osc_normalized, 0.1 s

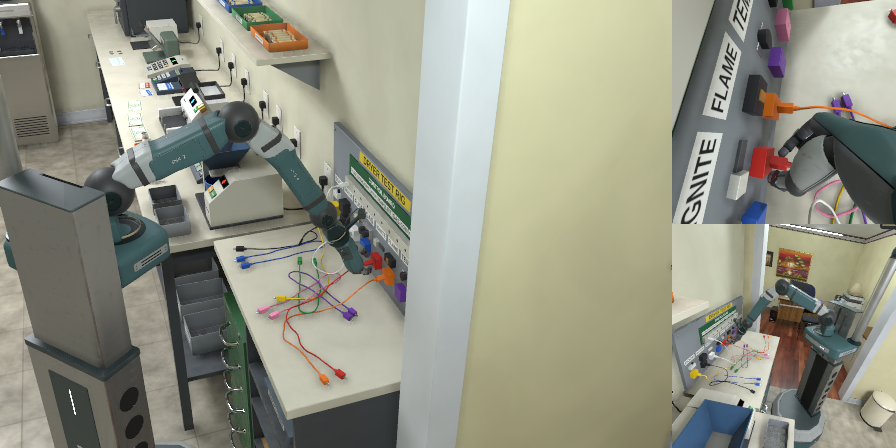R 581 -414 906, 84 -5 -54, -50 -45 -74, 12, tips 13 28 124, 15 68 126, 7 43 69. Base. Camera -946 -1194 2007, 75 44 -50, 50 -86 0

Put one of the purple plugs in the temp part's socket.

[-0.033, 0.007, 0.018, 0.001, -0.001, -0.006, 0.75, 0.000, 0.000, 0.000, 0.002, -0.008, -0.001, 0.000, 0.000, 0.000, 0.000, 0.000, 0.000]
